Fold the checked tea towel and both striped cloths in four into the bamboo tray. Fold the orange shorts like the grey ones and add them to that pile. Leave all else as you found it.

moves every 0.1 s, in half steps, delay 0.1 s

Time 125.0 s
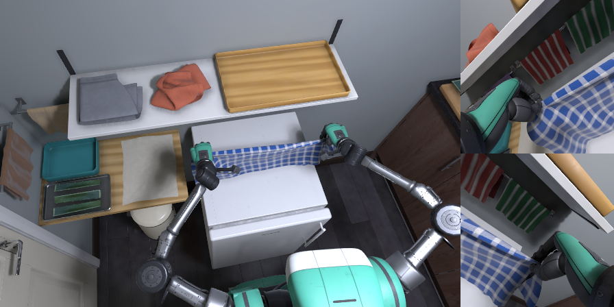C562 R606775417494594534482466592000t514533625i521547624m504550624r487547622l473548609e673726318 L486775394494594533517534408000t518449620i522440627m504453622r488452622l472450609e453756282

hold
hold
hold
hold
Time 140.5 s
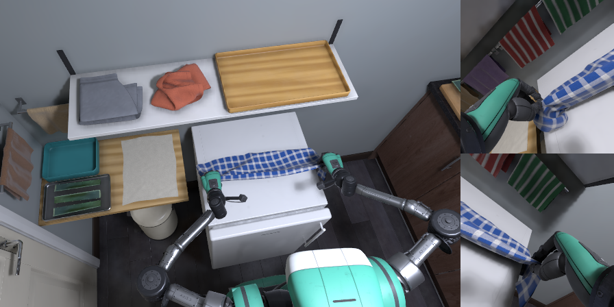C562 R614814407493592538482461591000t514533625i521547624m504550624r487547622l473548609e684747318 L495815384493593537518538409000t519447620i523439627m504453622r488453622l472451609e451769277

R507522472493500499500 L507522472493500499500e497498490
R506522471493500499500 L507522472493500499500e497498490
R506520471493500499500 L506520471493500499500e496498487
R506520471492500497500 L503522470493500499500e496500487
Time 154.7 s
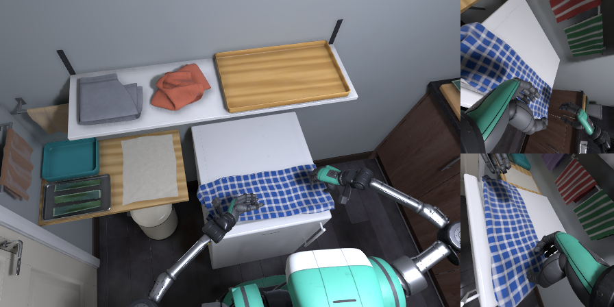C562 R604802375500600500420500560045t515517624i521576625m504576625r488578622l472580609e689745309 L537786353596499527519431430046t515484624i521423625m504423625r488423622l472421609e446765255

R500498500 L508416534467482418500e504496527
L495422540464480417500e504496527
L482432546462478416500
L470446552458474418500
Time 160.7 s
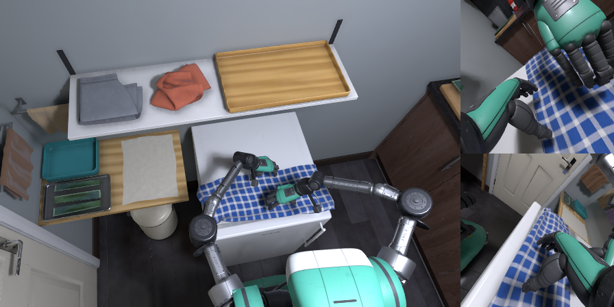C562 R567825362501600500401501484090t515494625i521599625m504599625r487599622l473598606e662745336 L550825395500600499403500474090t515506624i521400625m504401625r488400622l472401605e487768318

R480518494501492502500 L520518506502506499500
R487512495501494502500 L515510504
R494506496 L509504500500502500500
hold
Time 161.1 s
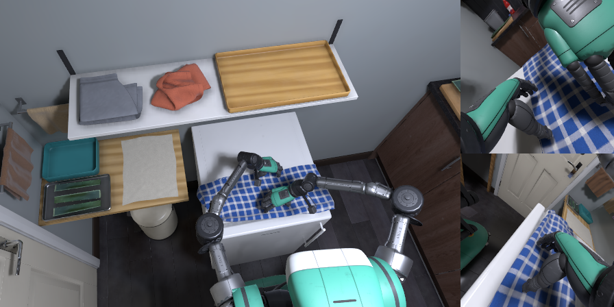C562 R563828361500600500402500478090t515494625i521599625m504599625r487599622l473598606e657748339 L554828396501600500402501478090t515506624i521400625m504401625r488400622l472401605e493770320

hold
R500504500 L498504501501500502500
R500508500 L498510501
R500512500 L497512499
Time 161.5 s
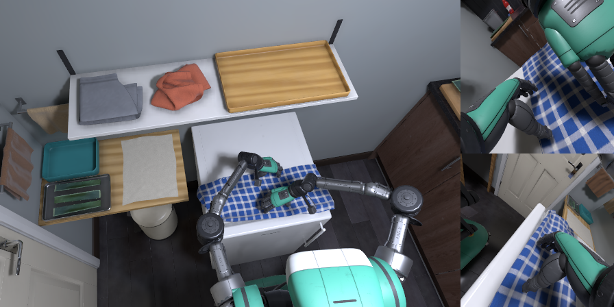C562 R563829361500600500402500478090t515494625i521599625m504599625r487599622l473598606e657748339 L554829396500600500402500478090t515506624i521400625m504401625r488400622l472401605e493771320

R501512502498500501500 L497512499
R500512500 L497512499
R500510500 L499512498
R502506499
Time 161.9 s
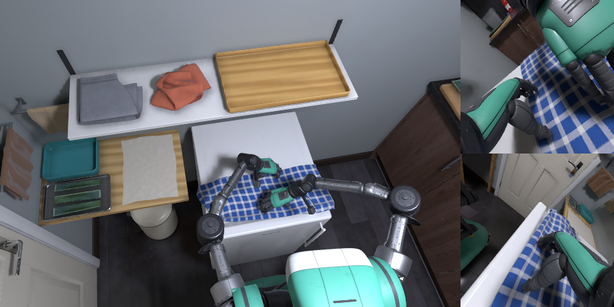C562 R563832361500600500402500478090t515494625i521599625m504599625r487599622l473598606e657750340 L554832396500600500402500478090t515506624i521400625m504401625r488400622l472401605e494772320

hold
hold
hold
R500500500 L500502500
R500504500 L500504500
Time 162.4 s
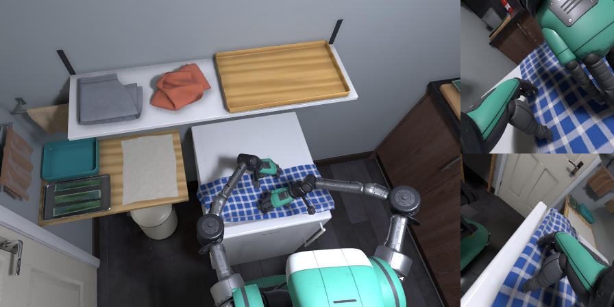C562 R563832361500600500402500478090t515494625i521599625m504599625r487599622l473598606e657750340 L554832396500600500402500478090t515506624i521400625m504401625r488400622l472401605e493772320

R499506498 L500506500
R499508498 L500506500
R499508498 L500508500
R500506500 L500508500
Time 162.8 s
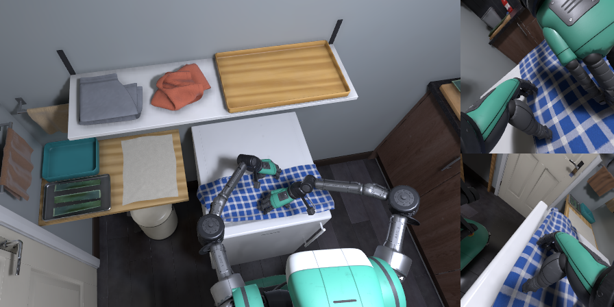C562 R563834361500600500402500478090t515494625i521599625m504599625r487599622l473598606e656751340 L553834396500600500402500478090t515506624i521400625m504401625r488400622l472401605e494773320

R500506500 L500508500
R500508500 L499508498
Rm500501500 L499508498
Rt501501500
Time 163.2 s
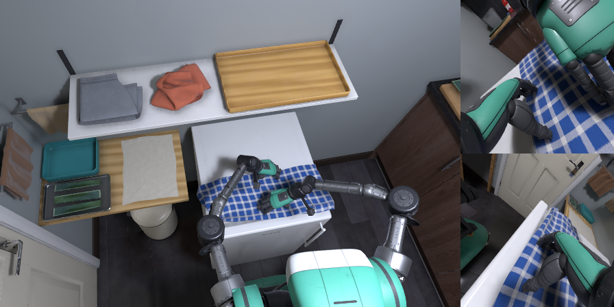C562 R563834361499600500402499478091t515493624i521599626m504599625r487599622l473598606e656751340 L554834396500600501402501478090t514506624i521400625m504401625r488400622l472401605e494774320

hold
Rt501502500m500501501 Lt501499500
Ri499500500
Rt500506500i500495500m500494501r500496500l500495502 Lt501494500i500506500m500506500r500504500l500501501
Rt500506500
Rt500506500l500495502 L500508500t500494500i500506500r500504500l500502501
Rt500507500i500496500m500495500r500496500l499494501 L498508501t500493500i500506500m500506501r500504500l500505502
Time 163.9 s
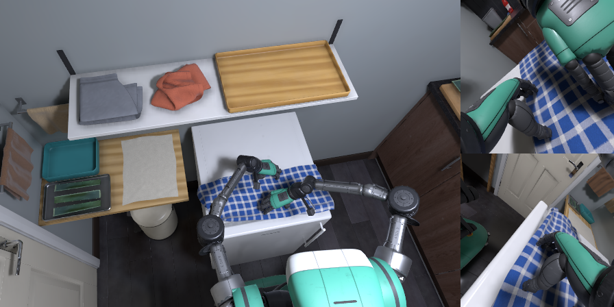C562 R563834361499600500402499478084t515497624i521595626m504597625r488596622l473592608e656751340 L554834396501600501402501478084t515503624i521405625m504403624r488403622l472402606e494774320

Rt500507500i500495500m500495500 Lt500493500i500506500m500506501r500504500l500505502
Rt500507500m500495500r500496500l499497500 L497510499t500493500i500506500m500506501r500504500l500505502
R501508502t500507501i500495500m500494501r500496500l499501499 Lt500493500i500506500m500506500r500504500l500506501
Rt500507501i500495500m500494501r500496500l499503498 Lt500493500i500506500r500504500
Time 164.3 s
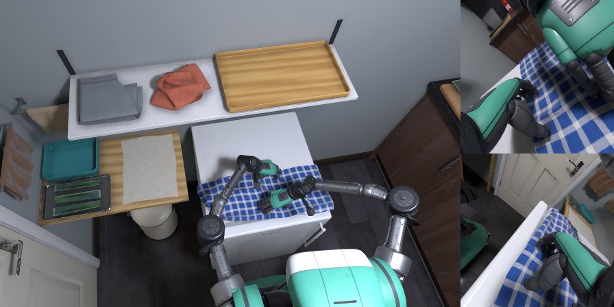C562 R563834361499600500402499478075t515502624i521591625m504593625r488592622l473583611e656751340 L554834396501600501402501478073t515497624i521411625m504407625r488408622l473410609e494774320

Rt500507501i500495500r500496500 Lt500493500i500506500m500505500r500504500l500503500
R502508499t500505500i500495500m500495500r500496500l499507498 L498508501t501493501i500506501m500505501r500504500l499499499
Ri500495500m500495500r500496500l499508498 Lt501493501m500505501r500504500l499497498
Rt500504500i500495500m500495500r500496500 L498510501i500505500m500505500r500505500l499496498
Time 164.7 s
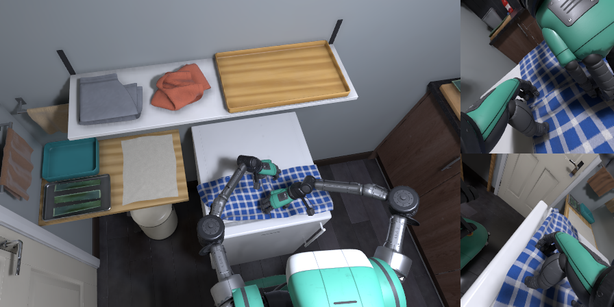C562 R563834361499600500402499478066t515506625i521585625m504589625r488587622l473583611e656751340 L554834396500600501402501478063t514492624i521417625m504412625r488413622l474418611e494774320

R501506502t501505500i500495500m500495500r500495500 Lt500495500m500505500r500505500l499492498
Rt501505500i500495500m500495500r500495500 Li500505500m500505500r500505500
Rt501505500i500495500m500495500r500495500 L498510501i500505500m500505501r500505500
R500508500t500505500i500495500m500495500r500495500 L498508501t501495500i500505500m500505500r500505500
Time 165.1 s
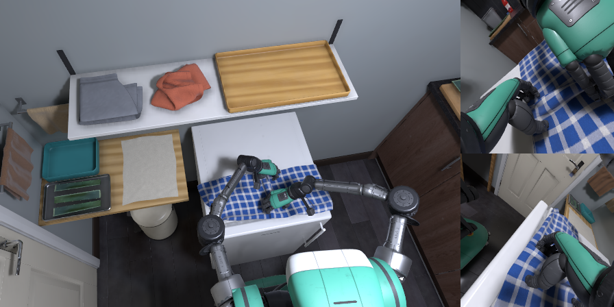C562 R563834361500600500402500478058t515508624i521580625m504583625r488582622l472590609e656751340 L554834396500600501402500478055t514489624i521421625m504417625r488419622l473412610e494774320

Rt500505500i500495500m500495500r500495500 Li500505500m500505500r500505500
Rt500505500i500495500m500495500r500494500 L496510500t500495500i500505500m500505500r500505500
Rt500505500i500495500m500496500r500494500 Li500505500m500505500r500506500
R503506501t500505500i500495500m500496500r500494500 Lt500496500i500506500m500505500r500506500
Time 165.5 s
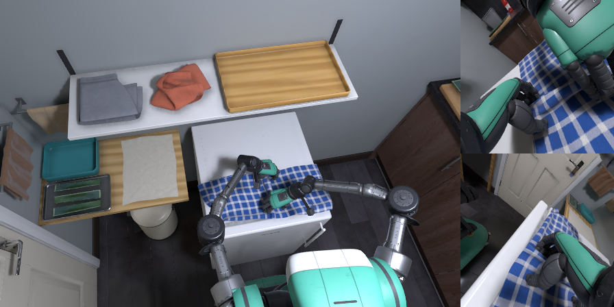C562 R563834361500600500402500478051t515511624i521575625m504578625r488575622l472590609e656751340 L554834396500600501402500478047t515486624i521425626m504422625r488425622l472410609e494774320

R503508501t501505500i500495500m500496500r500494500 Lt500496500i500506500m500505500r500506500
Rt501505500i500495500m500496500r500494500 Lt501495500i500506500m500505500r500506500
Rt501505500i500495500m500496500r500494500 Li500506500m500505500r500506500
Rt500505500i500495500m500496500r500494500 Lt501495500i500507500m500505500r500506500
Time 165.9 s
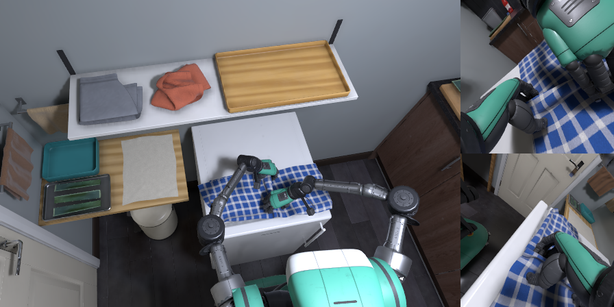C562 R563834361499600500402500478043t515514624i521570625m504573625r488568622l472590609e656751340 L554834396500600500402500478039t514483625i521430626m504428625r488432622l472410609e494774320

R500506500t500505500i500495500m500496500r500494499 Lt500495499i500507499m500505500r500506500
Rt500505500i500495500m500496500r500494499 Lt500495500i500508499m500505500r500506500
Rt500505500i500494500m500496500r500494500 L497508499t500495500i500507499m500505500r500506500
R503508501t500505500i500494500m500496500r500495500 L497508499t500495500m500505500r500506500
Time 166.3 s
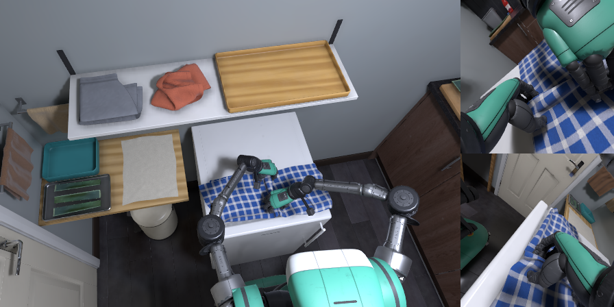C562 R563834361500600500402500478035t515517624i521565626m504568625r488561622l472590609e656751340 L554834396501600500402501478029t515479624i521436626m504434625r488440622l472410609e494774320

Rt501505500i500494500m500496500r500495500 Lt501494500i500505500m500504500r500506499
Rt501505500i500494499m500496500r500494500 L498510501t501494500i500505500m500504500r500506499
R500508500t500506500i500494499m500496500r500494500 Lt501494500i500505500m500504500r500506500
Rt500506500i500494500m500496500r500494500 Lt500494500i500506500m500504501
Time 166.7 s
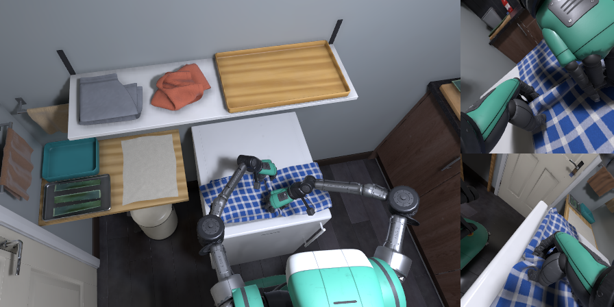C562 R563834361500600500402500478025t515521624i521559626m504563625r488555622l472590609e656751340 L554834396500600500402500478019t515475625i521442626m504440625r488447621l472410609e494774320

Rt500506500m500496500r500494499 L498510501t500494500i500506500m500504501r500504500
Rt501507500i500495500m500496500 Lt500493499i500506499m500505500
Rt501507500i500494499m500496500 L496510502t500492499i500507498m500506499
R502506499t501508500i500494499m500496501 Lt500495499i500506498m500506499
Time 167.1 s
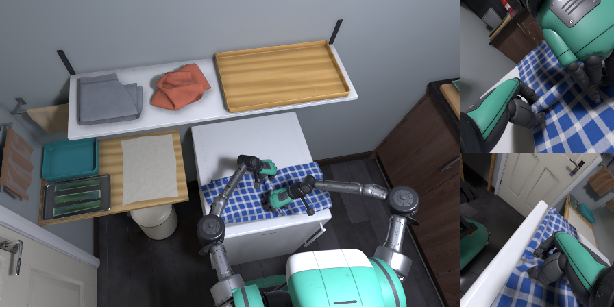C562 R563834361500600500402500478016t514525625i521553626m504558625r487548622l472590609e656751340 L554834396500600500402500478010t515471625i521447626m504444626r488452622l472410609e494774320

Rt501503499m500496500 Lt500498500m500505500
R500508500m500495500 L498508501i499501500m500505500
Ri500497499m500494499 Lt500496499m501500500
Lt500491498i499504499m500501499
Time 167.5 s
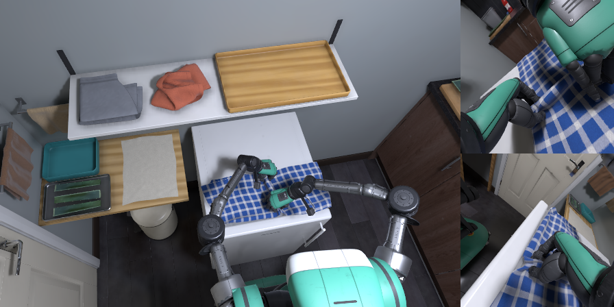C562 R563834361500600500402500478011t514526625i521549625m504554626r488547621l472590609e656751340 L554834396500600500402500478006t515471625i522449626m504450625r488453622l472410609e494774320

Rm500494500 Lt501486496i499507497m500502498
Rt501504499m500499499 Lt501486496
Rt501509499i499496499m500499499 L498510501
Rt501514497i499494497m500498498
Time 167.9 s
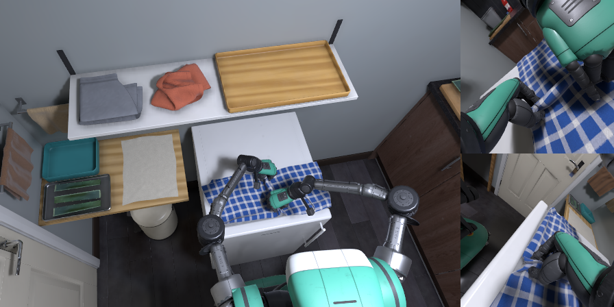C562 R563834361500600500402500478008t515525625i521548625m504550626r488547621l472590609e656751340 L554834396500600500402500478003t515468624i521450625m504450625r488453622l472410609e494774320

hold
R500508500i499495498 L498508501
hold
hold
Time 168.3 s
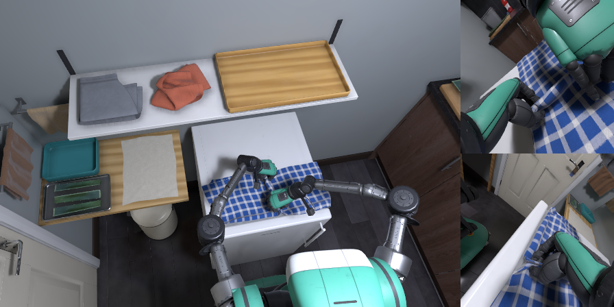C562 R563834361500600500402500478005t514529624i521546624m504551625r488547621l472590609e656751340 L554834396500600500402500478002t515467624i520450625m503450625r488453622l472410609e494774320

L498510501
hold
hold
hold
L498508501
hold
hold
L498510501
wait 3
L498508501
hold
L498510501
hold
hold
L498508501
hold
L498510501
hold
hold
L498508501
hold
L498510501
hold
hold
L498508501
hold
L498510501
hold
hold
L498508501
hold
L498510501
hold
hold
R502502499 L498504501
R502496499 L498500501
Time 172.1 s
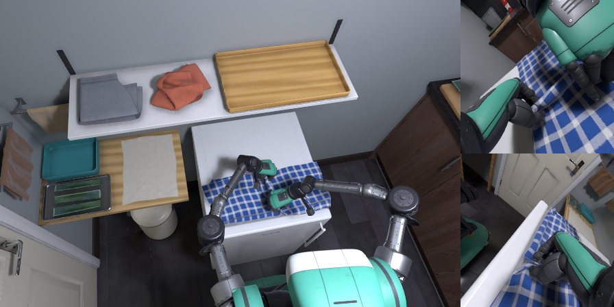C562 R563834361500600500402500478005t514528624i520545624m504551625r488547621l472590609e656751340 L554834396500600500402500478002t515467624i520450625m503450625r488453622l472410609e494774320

R500488500 L498490501
R500480500 L498480501
R501472497 L500472500
R501466497 L499466498
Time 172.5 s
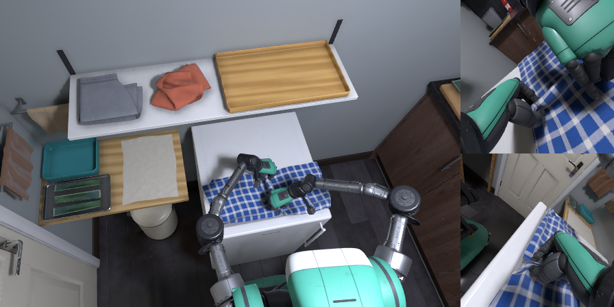C562 R563831361500600500402500478003t514530624i520546624m504549625r488547621l472590609e657750340 L553831396500600500402500478001t515466624i520450625m503450625r488453622l472410609e493773320

R502464499 L499464498
R500466500 L500464500
R499466498 L500466500
R501464497 L499466498
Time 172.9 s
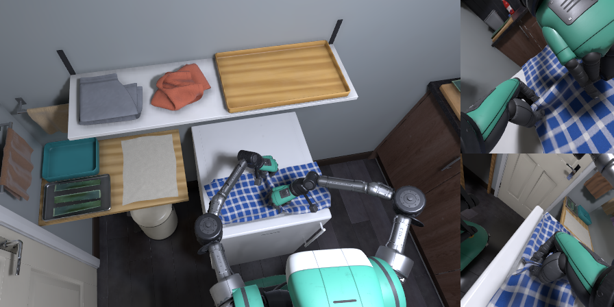C562 R563824361500600500402500478003t514530624i520546624m504549624r488547621l472590609e658747338 L553824396500600500402500478001t515466624i520450625m503450625r488453622l472410609e492770320

R501464497 L499464498
R501466497499500498500 L502464499
R499470498 L500470500
R500474500 L500476500e502482504
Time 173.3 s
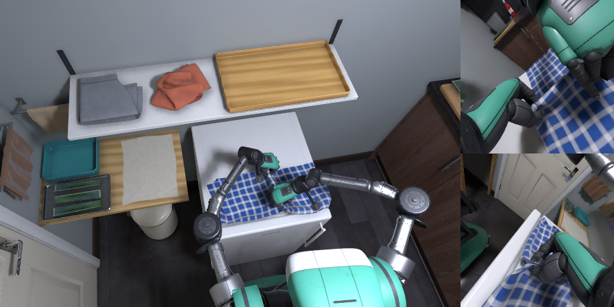C562 R563817360500600500402500478003t514530624i520546624m504549624r488547621l472590609e659744337 L553817396500600500402500478001t515466624i520450625m503450625r488453622l472410609e492767320

R500482500e502486495 L500482500
R502486499 L500486500
hold
hold
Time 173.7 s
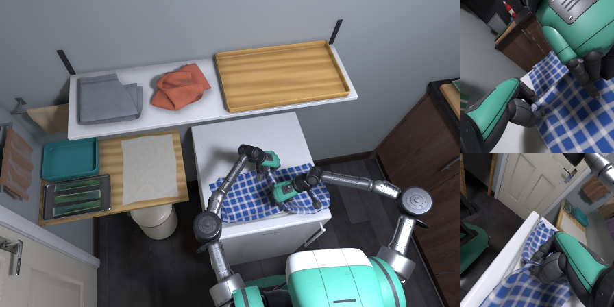C562 R563813360500600499402500478003t514530624i520546624m504549624r488547621l472590609e659741336 L553813396500600500402500478001t515466624i520450625m503450625r488453622l472410609e491764320

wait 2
R499494498 L499494498
R499486498 L499486498
R499478498 L500476500498498501500
R499472498 L502470499
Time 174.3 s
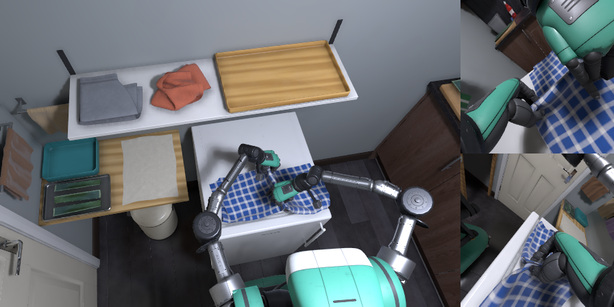C562 R563812360500600499402500478003t514530624i520546624m504549624r488547621l472590609e659741336 L553812396500600500402500478001t515466624i520450625m503450625r488453622l472410609e491764320

R499464498 L501464497
R501458497 L501458497
R501454497 L501454497
R501454497 L503454496
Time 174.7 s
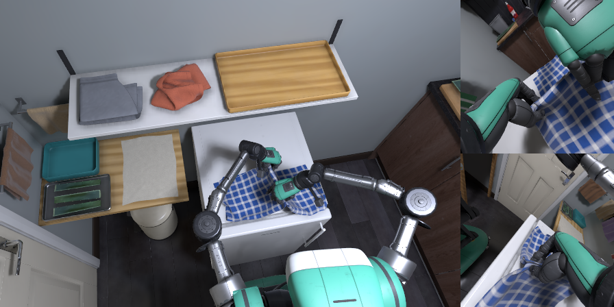C562 R563805360500600499402500478003t514530624i520546624m504549624r488547621l472590609e660738335 L553805395499600499403499477001t515466624i520450625m503450625r488453622l472410609e491761320

R499454498 L503454496
R501456497500498500500 L501454497e504474498
R500456496 L501454497e503472496
R500454496 L502454495
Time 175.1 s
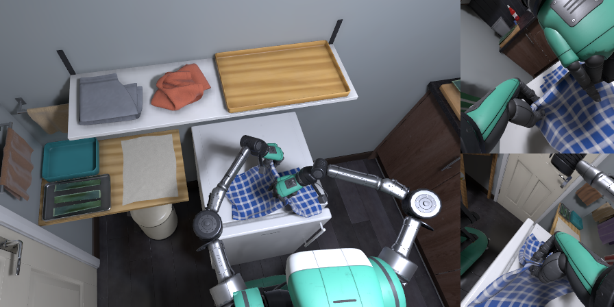C562 R563795359500600500403500478003t514530624i520546624m504549624r488547621l472590609e661735333 L554795395500600499403499477001t515466624i520450625m503450625r488453622l472410609e492756320

R500456496502500499500 L503454496
R500454496 L503454496
R502456495 L502454495
R502454495500502500500 L502454495
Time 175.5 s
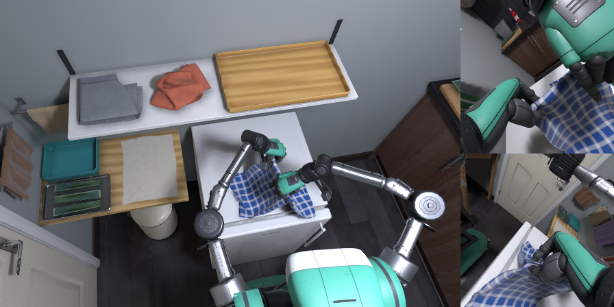C562 R563786359500600500403500477003t514530624i520546624m504549624r488547621l472590609e661732331 L554786394500600499403499478001t515466624i520450625m503450625r488453622l472410609e493752320

R502454495 L505454496
R502454495 L504456494500502500500
R504456494500502500500 L505454493
R504456494 L505454493e513470498
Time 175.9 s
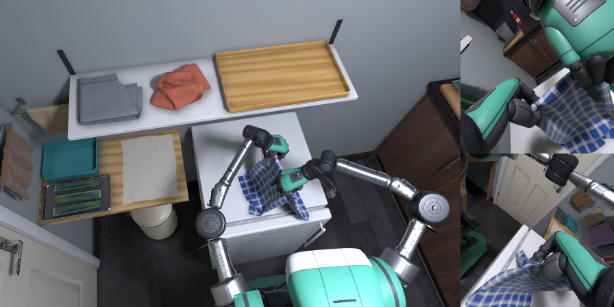C562 R564776358500600500402500478002t514530624i520546624m504549624r488547621l472590609e661729329 L555776393500600499402499478001t515466624i520450625m503450625r488453622l472410609e495748319

R503456492 L505454493e511472495
R503454492e502494495 L505454493500502500500
R505456491500502500500e503504501 L507458492
R505458493 L507456492
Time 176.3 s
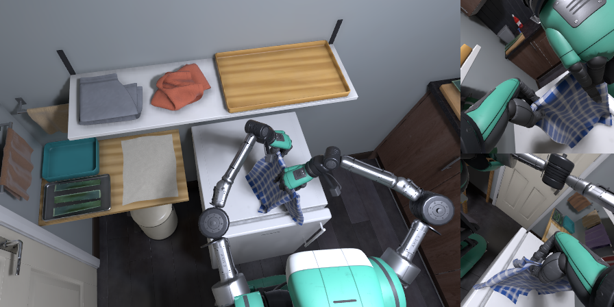C562 R564767356500600501402500479002t514530624i520546624m504549624r488547621l472590609e662727327 L556767392500600499402500479001t515466624i520450625m503450625r488453622l472410609e498743319

R507458492 L509456491500502500500
R510456489500502500500 L511458490
R511458486 L514458487500502500500
R514460487499502498500 L516458488500502500500
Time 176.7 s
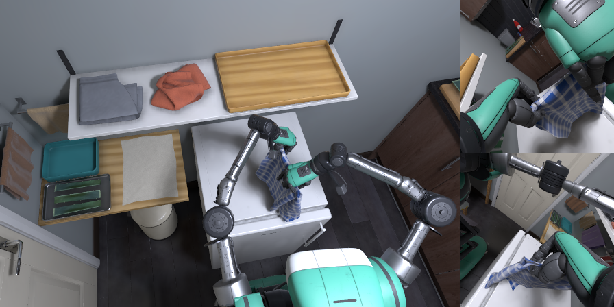C562 R566757354500600500402500481002t514530624i520546624m504549624r488547621l472590609e663725325 L558757390500600499402500480001t515466624i520450625m503450625r488453622l472410609e502738318

R513464489499502498500 L516464488
R511470490500502500500 L514472491500502500500
R507478492 L510478493
R505484493500502500500 L506484495
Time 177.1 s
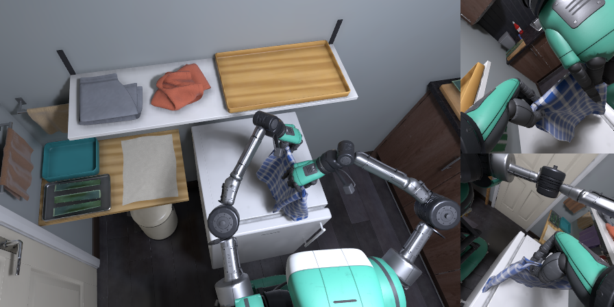C562 R568750352500600500402500482002t514530624i520546624m504549624r488547621l472590609e664723324 L561750388500600499402500481001t515466624i520450625m503450625r488453622l472410609e505735318

R503490496 L505492496
hold
R500500500
hold
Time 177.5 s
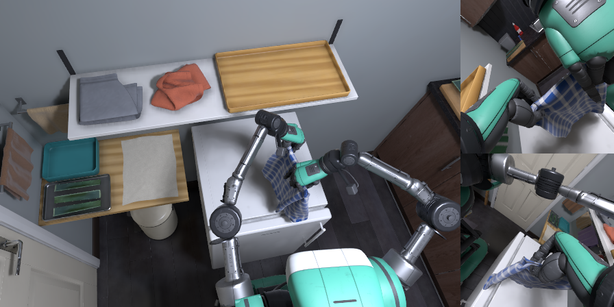C562 R569748351500600500402500483002t514530624i520546624m504549624r488547621l472590609e664723323 L562748387500600499402500482001t515466624i520450625m503450625r488453622l472410609e506734318

hold
B501495500
B503485500
B505473500
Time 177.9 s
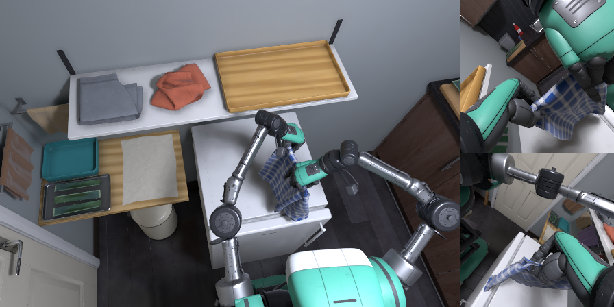C562 R569748351500600500402500483002t514530624i520546624m504549624r488547621l472590609e665723323 L562748387500600499402500482001t515466624i520450625m503450625r488453622l472410609e506734318

B506462500
L513500505 B508453500
B509445500
L503498501501502502500 B510440501
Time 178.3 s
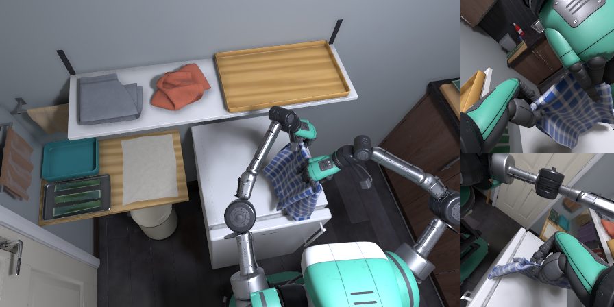C562 R586748358500600500402500483002t514530624i520546624m504549624r488547621l472590609e684723331 L579748394500600499402500482001t515466624i520450625m503450625r488453622l472410609e526734326

B511437501
B512436500
B511437500
B510440500
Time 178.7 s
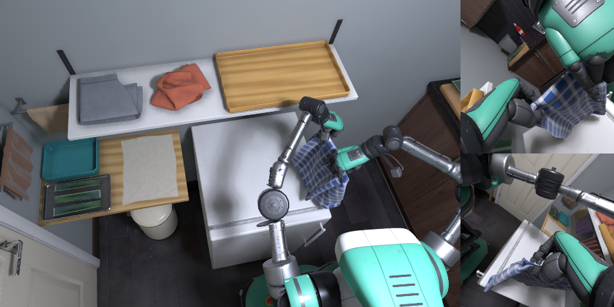C562 R608748366500600500402500482002t514530624i520546624m504549624r488547621l472590609e703723338 L601748402500600500402499482001t515466624i520450625m503450625r488453622l472410609e545734333

B509446500
B508453500
B506463500
B505473500
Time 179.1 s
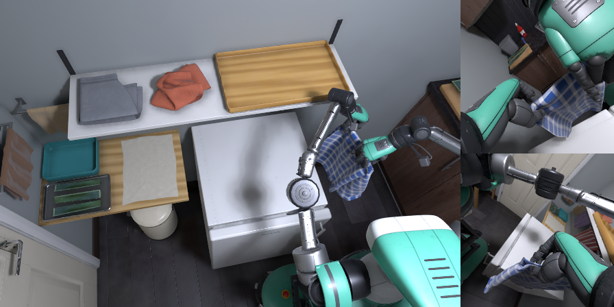C562 R631749375499600500402499482002t514530624i520546624m504549624r488547621l472590609e725723347 L624748411499600500402499482001t515466624i520450625m503450625r488453622l472410609e567734342

B503485500
hold
hold
hold
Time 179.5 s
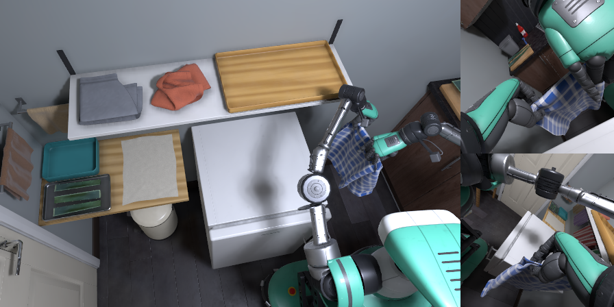C562 R638749378500600500402500482002t514530624i520546624m504549624r488547621l472590609e732723350 L631749414499600499402499482001t515466624i520450625m503450625r488453622l472410609e574734344

hold
hold
hold
hold
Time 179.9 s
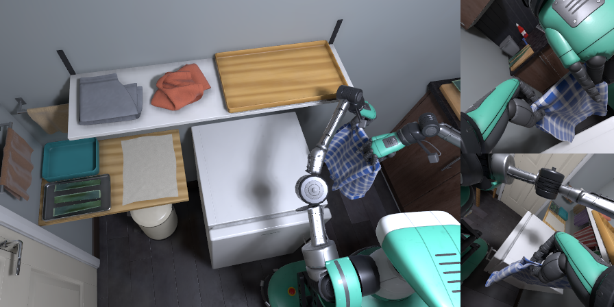C562 R637748378500600500402500482002t514530624i520546624m504549624r488547621l472590609e732723350 L630748414500600500402499482001t515466624i520450625m503450625r488453622l472410609e574734344

hold
hold
hold
hold
